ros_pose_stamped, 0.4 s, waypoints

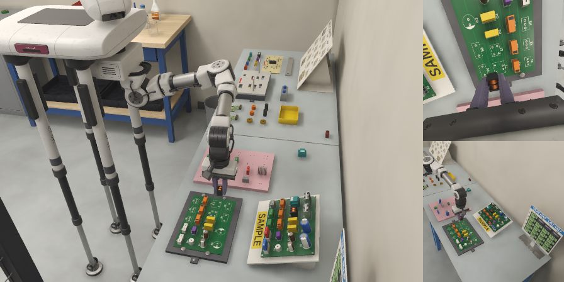R 656 -331 76, -1 0 -100, -100 0 1, 20. Base. Camera 885 -1240 952, -22 78 -58, 97 24 -4
pose: {position: {x: 0.6556, y: -0.3315, z: 0.0758}, orientation: {x: 0.706, y: -0.708, z: -0.004, w: 0.002}}
gripper: {position: 0.0195}
base: {forward: 0.0000, left: 0.0000, turn_left: 0.000}

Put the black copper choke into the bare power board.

pose: {position: {x: 0.6392, y: -0.3742, z: 0.0286}, orientation: {x: 0.706, y: -0.708, z: -0.001, w: 0.003}}
gripper: {position: 0.0096}
